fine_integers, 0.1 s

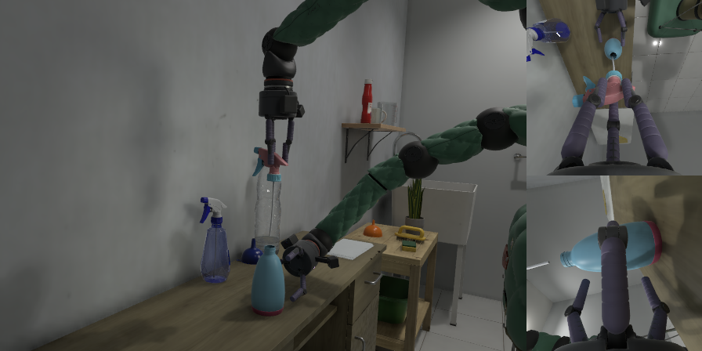R 627 127 69, 0 99 -14, 42 -13 -90, 102. L 635 151 348, 0 -1 -100, -91 -41 1, 26. Camera 219 910 395, 51 -86 -10, -86 -51 4
62718,12710,6892,-16816,-3705,-3201,10193,63461,15144,34791,26273,-17024,22,2583

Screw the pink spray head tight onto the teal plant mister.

62755,14891,6578,-16815,-3685,-3237,10200,63463,15151,34793,26266,-17019,7,1017
